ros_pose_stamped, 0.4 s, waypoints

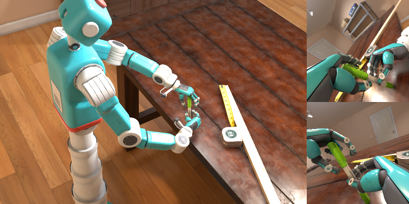R 406 -169 62, 38 91 -15, 91 -35 22, 8, tips 10 17 83, 13 36 82, 3 35 83, -8 33 81, -18 31 73. L 406 -160 97, 15 -39 -91, -62 68 -39, 34, tips 10 -9 82, 15 -53 83, 4 -53 83, -6 -26 44, -14 -26 39. Camera -323 -1016 1199, 39 60 -70, 85 -53 2
right_pose: {position: {x: 0.4058, y: -0.1688, z: 0.0623}, orientation: {x: -0.580, y: -0.488, z: -0.580, w: 0.298}}
right_gripper: {position: 0.0083}
right_thumb: {thumb_x: 0.0097, thumb_y: 0.0173, thumb_z: 0.0826}
right_index: {index_x: 0.0132, index_y: 0.0365, index_z: 0.0824}
right_middle: {middle_x: 0.0032, middle_y: 0.0345, middle_z: 0.0832}
right_ring: {ring_x: -0.0083, ring_y: 0.0328, ring_z: 0.0806}
right_little: {little_x: -0.0182, little_y: 0.0312, little_z: 0.0725}
left_pose: {position: {x: 0.4061, y: -0.1603, z: 0.0968}, orientation: {x: -0.337, y: 0.917, z: -0.212, w: 0.003}}
left_gripper: {position: 0.0342}
left_thumb: {thumb_x: 0.0099, thumb_y: -0.0088, thumb_z: 0.0822}
left_index: {index_x: 0.0154, index_y: -0.0534, index_z: 0.0827}
left_middle: {middle_x: 0.0038, middle_y: -0.0525, middle_z: 0.0826}
left_ring: {ring_x: -0.0062, ring_y: -0.0262, ring_z: 0.0438}
left_little: {little_x: -0.0138, little_y: -0.0259, little_z: 0.0389}

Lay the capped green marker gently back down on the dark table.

right_pose: {position: {x: 0.4045, y: -0.1679, z: 0.0626}, orientation: {x: -0.580, y: -0.489, z: -0.580, w: 0.297}}
right_gripper: {position: 0.0000}
right_thumb: {thumb_x: 0.0085, thumb_y: 0.0258, thumb_z: 0.0805}
right_index: {index_x: 0.0132, index_y: 0.0338, index_z: 0.0814}
right_middle: {middle_x: 0.0026, middle_y: 0.0310, middle_z: 0.0822}
right_ring: {ring_x: -0.0086, ring_y: 0.0315, ring_z: 0.0803}
left_pose: {position: {x: 0.4049, y: -0.1556, z: 0.1182}, orientation: {x: -0.337, y: 0.917, z: -0.213, w: 0.003}}
left_thumb: {thumb_x: 0.0100, thumb_y: -0.0086, thumb_z: 0.0818}
left_index: {index_x: 0.0157, index_y: -0.0542, index_z: 0.0827}
left_little: {little_x: -0.0137, little_y: -0.0259, little_z: 0.0389}
